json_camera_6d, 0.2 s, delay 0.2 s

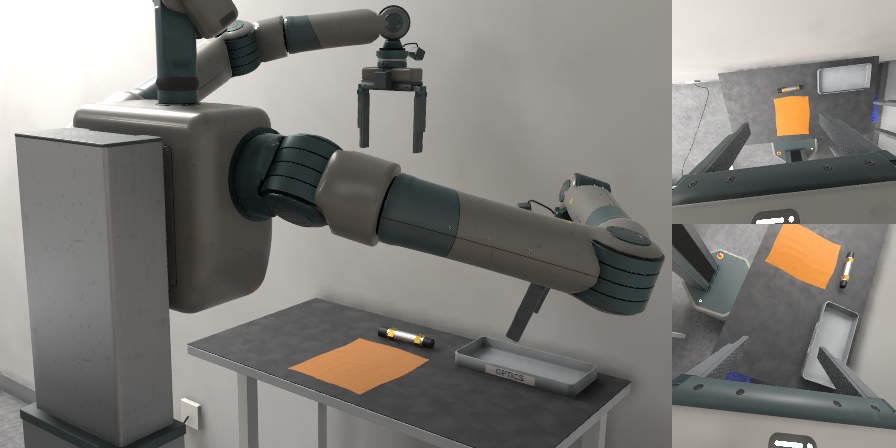R 348 174 1488, -30 85 44, 46 -27 85, 128. L 119 -173 1764, -1 98 22, 80 14 -59, 128. Base. Camera 677, 0 -98 -22
{"right": {"position": [0.348, 0.174, 1.488], "rotation": [-0.838, -0.450, 0.308, 0.458, -0.273, 0.846], "gripper": 0.128}, "left": {"position": [0.119, -0.173, 1.764], "rotation": [0.605, -0.171, 0.778, 0.796, 0.137, -0.589], "gripper": 0.128}, "base": [0.000, 0.000, 0.000]}

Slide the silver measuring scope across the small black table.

{"right": {"position": [0.317, 0.181, 1.575], "rotation": [-0.760, -0.428, 0.488, 0.601, -0.179, 0.779], "gripper": 0.128}, "left": {"position": [0.119, -0.173, 1.764], "rotation": [0.605, -0.171, 0.778, 0.796, 0.137, -0.589], "gripper": 0.128}, "base": [0.000, 0.000, 0.000]}
